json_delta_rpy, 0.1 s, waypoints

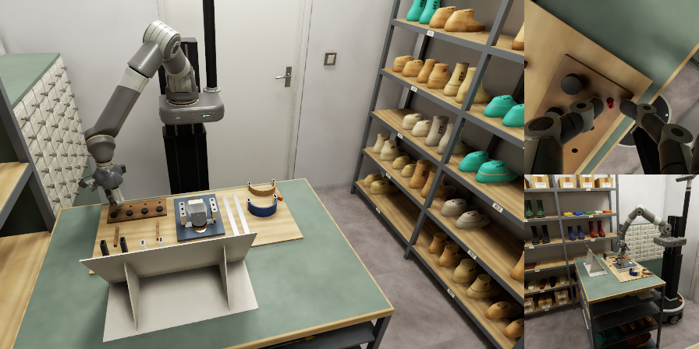R 470 -312 43, -6 -3 -100, -87 -49 6, 19, tips 0 -22 176, 30 122 159, 0 20 178, -30 123 159. Base. Camera 1594 -71 858, -80 25 -55, 27 96 4

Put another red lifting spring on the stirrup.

{"arm": {"position": {"x": -0.6, "y": 0.2, "z": -0.9}, "rotation": {"roll": -0.1, "pitch": -0.4, "yaw": 0.4}, "grip": 0.06, "thumb": {"thumb_x": 0.0, "thumb_y": 4.9, "thumb_z": 0.1}, "index": {"index_x": 0.0, "index_y": 2.0, "index_z": -2.0}, "middle": {"middle_x": 0.0, "middle_y": -4.5, "middle_z": 0.0}, "ring": {"ring_x": 0.0, "ring_y": 1.7, "ring_z": -1.4}}, "base": {"forward": -0.2, "left": 0.0, "turn_left": 0.0}}
